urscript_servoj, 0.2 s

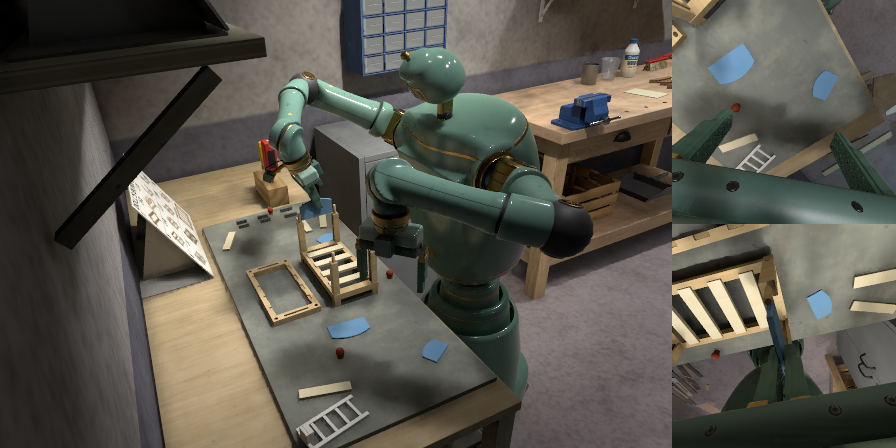R joints 135 26 -114 100 -80 104 30, 445 -112 181, -31 0 -95, -1 -100 0, 4. L joints 128 64 -96 114 -118 124 -133, 461 309 199, 0 0 -100, -64 77 0, 108. Torso joints 210. Base. Camera 852 991 763, -33 -81 -48, -91 41 -7
servoj([2.3606, 0.4622, -1.9867, 1.7424, -1.3971, 1.8137, 0.5259]) # right
rq_move(245) # right
servoj([2.2361, 1.1130, -1.6784, 1.9832, -2.0562, 2.1698, -2.3278]) # left
rq_move(5) # left
set_torso([0.210])
set_base([0.000, 0.000, 0.0000])

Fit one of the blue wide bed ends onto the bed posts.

servoj([2.3548, 0.4605, -1.9880, 1.7410, -1.3996, 1.8087, 0.5288]) # right
rq_move(255) # right
set_base([0.000, 0.000, 0.0001])
